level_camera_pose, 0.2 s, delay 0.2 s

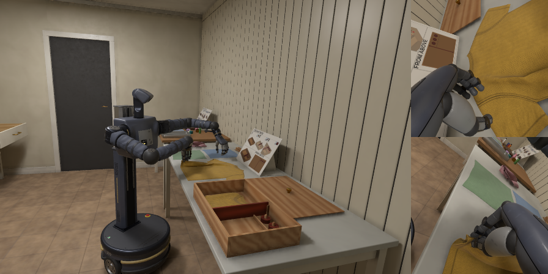R -139 544 1725, -2 99 17, -14 -17 97, 0, tips 14 41 125, 21 52 126, 2 50 127, -13 47 122, -28 49 109. L 136 518 1867, -2 100 4, -62 -4 78, 44, tips 14 -17 124, 22 -76 125, 4 -76 126, -13 -76 121, -28 -77 110. Base. Camera 605, 1 21 98, 100 -4 0
R465636681498599517486483597000t500500500i500500500m500500500r500500500l500500500 L534630717498600504438496578044t500500500i500500500m500500500r500500500l500500500 B500500500

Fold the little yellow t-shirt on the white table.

Rt506540478i498478489m503486492 L531636724501600499428502570042t501499501i499500500m500500501
